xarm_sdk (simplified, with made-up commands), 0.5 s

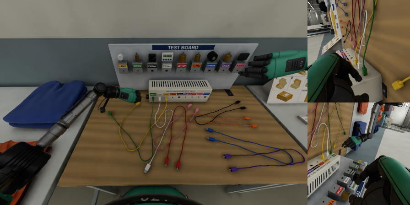R 485 -354 342, 82 27 -50, -35 93 -7, 12, tips 15 28 124, 16 66 126, 6 44 74, -10 40 66, -22 39 60. L 595 104 99, 74 -30 -60, 42 91 7, 15, tips 15 -25 125, 15 -68 126, 6 -44 74, -10 -40 66, -21 -39 60. Base. Head 0 43. Camera 109 0 566, 69 0 -73, 0 -100 0
right.set_servo_cartesian([485.0, -354.2, 342.2, -172.5, 59.5, -152.9])
right.set_gripper_position(105)
right.move_thumb(15.2, 27.9, 124.2)
right.move_index(15.6, 65.7, 125.7)
right.move_middle(6.2, 43.8, 74.4)
right.move_ring(-9.7, 39.9, 66.0)
right.move_little(-21.5, 39.4, 59.6)
left.set_servo_cartesian([595.0, 104.0, 99.3, 173.6, 52.8, 150.1])
left.set_gripper_position(134)
left.move_thumb(14.6, -25.5, 124.9)
left.move_index(15.0, -67.6, 125.7)
left.move_middle(6.4, -43.8, 74.3)
left.move_ring(-9.6, -40.5, 65.6)
left.move_little(-21.4, -38.6, 59.7)
base.move(0.0, 0.0, 0.0)
head.move(0.0, 43.1)

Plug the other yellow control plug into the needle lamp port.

right.set_servo_cartesian([485.5, -354.2, 345.6, -172.5, 59.4, -152.9])
right.set_gripper_position(100)
right.move_thumb(15.5, 27.8, 124.5)
right.move_index(15.5, 65.5, 125.7)
right.move_middle(6.1, 43.9, 74.4)
right.move_ring(-9.8, 39.8, 66.0)
right.move_little(-21.7, 39.6, 59.1)
left.set_servo_cartesian([605.6, 115.6, 58.4, 173.2, 53.2, 146.7])
left.set_gripper_position(135)
left.move_thumb(14.4, -25.5, 124.8)
left.move_index(14.8, -67.9, 125.7)
left.move_middle(6.3, -43.8, 73.4)
left.move_ring(-9.7, -40.9, 64.9)
left.move_little(-21.2, -38.6, 59.7)
base.move(0.1, 0.1, 0.0)
